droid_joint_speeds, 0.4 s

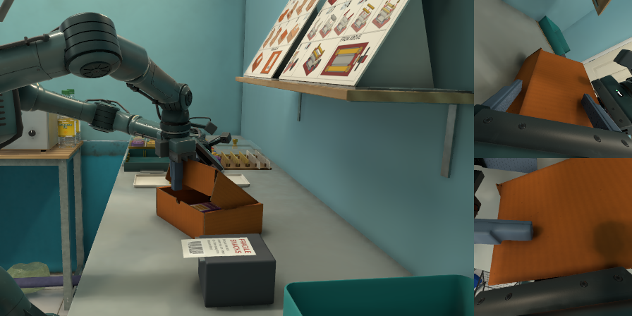R joints 109 9 -117 81 -65 64 40, 497 11 92, 4 12 -99, 39 -91 -10, 0. L joints 69 36 -80 67 -25 52 -46, 583 60 104, 11 -96 -24, -68 -25 69, 110. Torso joints 323. Base. Camera 442 -1030 361, 18 96 -19, 98 -18 4

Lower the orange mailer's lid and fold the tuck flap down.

[0.08, 0.09, -0.05, 0.25, -0.13, -0.16, 0.16, 1.00, -0.04, 0.02, 0.01, 0.06, -0.06, -0.07, -0.12, 0.00, 0.000, 0.000, 0.000, 0.000]
